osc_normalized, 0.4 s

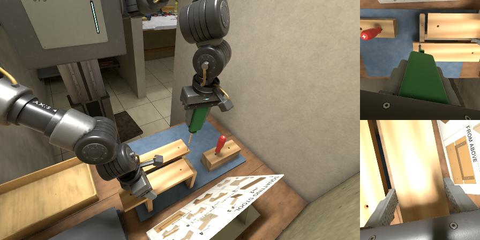R 598 21 165, 3 35 -94, 100 -8 1, 74. L 580 211 367, -8 2 -100, -30 -95 0, 42. Base. Camera 850 -86 723, -56 48 -68, 58 81 9

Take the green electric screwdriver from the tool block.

[0.001, 0.001, -0.002, 0.000, 0.000, 0.000, -0.17, 0.161, -0.041, -0.071, -0.026, -0.084, 0.019, 0.42, 0.000, 0.000, 0.000]
